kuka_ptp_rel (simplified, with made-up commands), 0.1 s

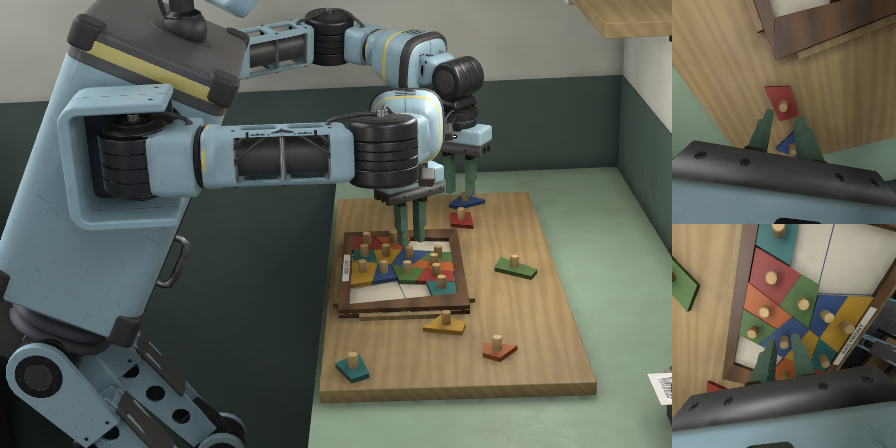R joints 116 7 -98 92 -91 82 -33, 453 35 80, 0 0 -100, -88 -47 0, 21. L joints 118 40 -100 89 91 -81 -78, 563 235 88, 1 0 -100, -80 59 -1, 30. Torso joints 406. Base. Camera 324 -1715 799, 0 93 -37, 100 -2 -6

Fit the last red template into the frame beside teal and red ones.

R: PTP_REL {A1 0.31, A2 3.23, A3 0.10, A4 1.61, A5 0.04, A6 0.16, A7 -6.25}
R: GRIP(29.7)
L: PTP_REL {A1 -0.38, A2 -0.21, A3 -0.07, A4 -0.12, A5 -0.27, A6 0.33, A7 0.13}
